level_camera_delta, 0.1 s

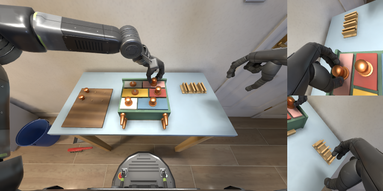R 343 240 248, 0 100 0, -33 0 94, 55, tips 15 12 125, 24 81 125, 6 82 125, -10 40 66, -22 39 59. L 52 332 354, 0 100 0, -83 0 -56, 29, tips 15 -25 125, 24 -69 125, 6 -69 125, -10 -41 64, -22 -39 58. Base. Head 0 46. Camera 469, 0 80 60, 100 0 0

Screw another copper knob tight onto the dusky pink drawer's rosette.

R500500500500500500501t500499500i500500500m500500500r500500500l500501500 L500499500500459500501t500500500i500501500m500500500r500500500l501500502 B500500500
